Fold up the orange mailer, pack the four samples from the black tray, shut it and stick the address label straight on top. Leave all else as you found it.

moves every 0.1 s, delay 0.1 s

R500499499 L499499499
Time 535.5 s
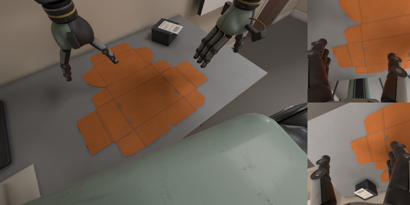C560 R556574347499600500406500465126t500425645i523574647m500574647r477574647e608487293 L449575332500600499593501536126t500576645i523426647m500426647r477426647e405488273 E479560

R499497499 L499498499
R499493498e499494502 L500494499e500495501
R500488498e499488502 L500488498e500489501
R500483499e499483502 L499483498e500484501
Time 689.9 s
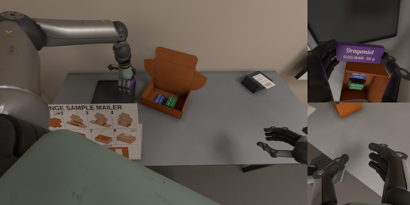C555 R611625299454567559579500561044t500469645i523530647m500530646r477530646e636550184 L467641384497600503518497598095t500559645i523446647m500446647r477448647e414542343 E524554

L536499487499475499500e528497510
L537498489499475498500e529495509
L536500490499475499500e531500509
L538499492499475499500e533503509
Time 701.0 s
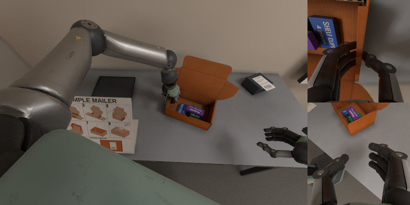C555 R611624299454567559579500561044t500469645i523530647m500530646r477530646e634549184 L525656373515598516410507543003t500513644i523492646m500492646r477492646e449550351 E524554

B501449531
B501445533
B501440536
B501437538
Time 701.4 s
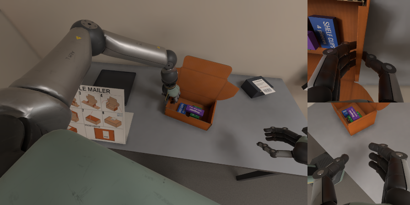C555 R611624299454567559579500561044t500469645i523530647m500530646r477530646e633549183 L525656373515598516410507543003t500513644i523492646m500492646r477492646e449550352 E524554

B501435539
B501432540
B502431541
B502431541
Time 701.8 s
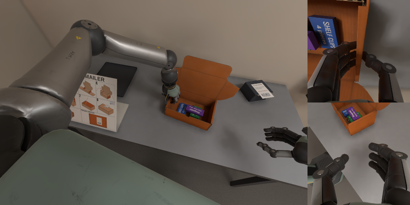C555 R611624299454567559579500561044t500469645i523530647m500530646r477530646e632549184 L525656373515598516410507543003t500513644i523492646m500492646r477492646e449550352 E524554

B501432541
B501432541
B502435539
B502435538
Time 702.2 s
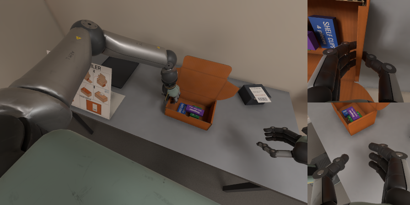C555 R611625299454567559579500561044t500469645i523530647m500530646r477530646e632549184 L525656373515598516410507543003t500513644i523492646m500492646r477492646e448550352 E524554

B501439537
B501443535
B501446532
B500451529
